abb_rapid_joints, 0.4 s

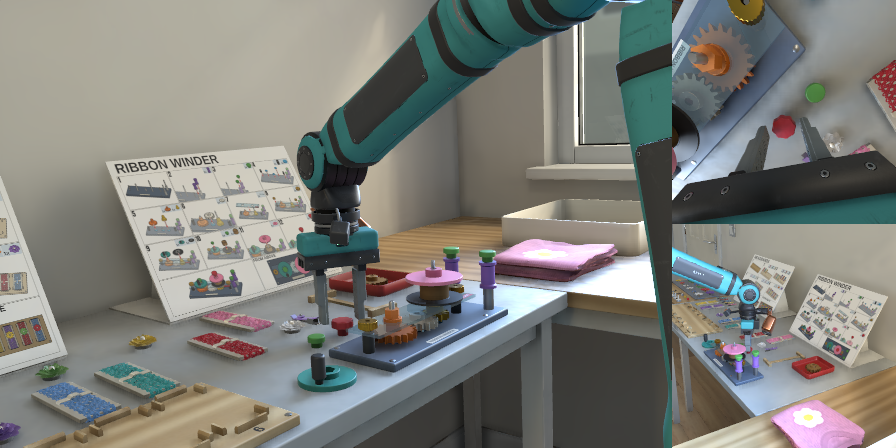R joints 13 5 110 0 65 14, 661 -140 33, 0 0 -100, 46 89 0, 43. Camera -60 538 311, 72 -68 -15, -69 -72 -6
MoveAbsJ [13.1,5.0,109.8,-0.1,65.0,14.4], vmax, fine, tool0;
g_MoveTo 43.3;

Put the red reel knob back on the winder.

MoveAbsJ [13.1,5.3,110.5,-0.1,63.9,14.4], vmax, fine, tool0;
